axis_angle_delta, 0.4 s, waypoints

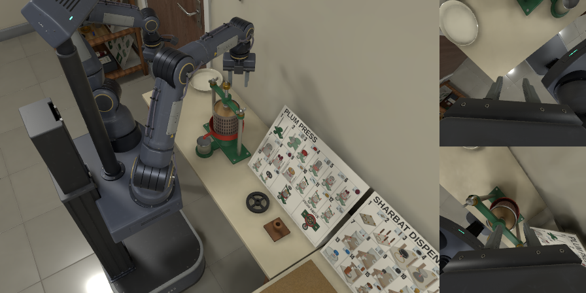R 497 -24 311, 0 1 -100, 81 -58 0, 45. L 306 276 252, 0 0 -100, -71 -70 0, 43. Base. Camera -112 -887 1236, 33 54 -78, 85 -53 -1

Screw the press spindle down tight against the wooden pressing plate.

right position: -2.5 -2.9 -0.2; rotation: -0.62 0.47 0.63 0.5; gripper: 4.6
left position: -0.1 -0.1 0.0
base: 0.0 0.0 0.0
